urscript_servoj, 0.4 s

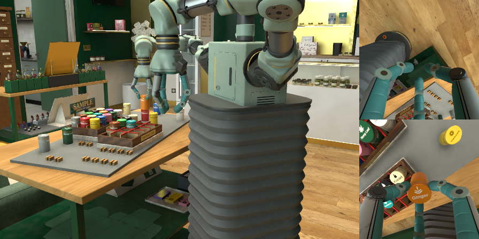R joints 52 105 -48 125 -114 107 9, 264 -498 194, 0 -1 -100, -93 36 0, 38, tips 0 -26 147, 24 14 146, -23 14 146. L joints 139 49 -125 118 149 -97 -61, 398 254 291, 0 0 -100, 85 53 0, 26, tips 0 21 147, 18 -10 147, -18 -11 147. Torso joints 397. Base. Camera 685 1097 470, -34 -91 -23, -94 35 0
servoj([0.8992, 1.8401, -0.8371, 2.1759, -1.9954, 1.8743, 0.1651]) # right
rq_move(187) # right
set_thumb([0.000, -0.026, 0.147]) # right
set_index([0.024, 0.014, 0.146]) # right
set_middle([-0.023, 0.014, 0.146]) # right
servoj([2.4210, 0.8467, -2.1736, 2.0564, 2.6002, -1.7007, -1.0603]) # left
rq_move(209) # left
set_thumb([0.000, 0.021, 0.147]) # left
set_index([0.018, -0.010, 0.147]) # left
set_middle([-0.018, -0.011, 0.147]) # left
set_torso([0.397])
set_base([0.000, 0.000, 0.0000])

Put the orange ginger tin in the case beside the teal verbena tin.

servoj([0.8579, 1.4449, -0.5913, 2.2317, -2.3287, 2.3162, -0.1351]) # right
rq_move(214) # right
set_thumb([0.000, -0.012, 0.141]) # right
set_index([0.006, 0.003, 0.138]) # right
set_middle([-0.007, 0.003, 0.139]) # right
servoj([2.4233, 0.8487, -2.1737, 2.0596, 2.6006, -1.7006, -1.0590]) # left
set_middle([-0.018, -0.011, 0.146]) # left
set_base([0.000, 0.000, 0.0001])
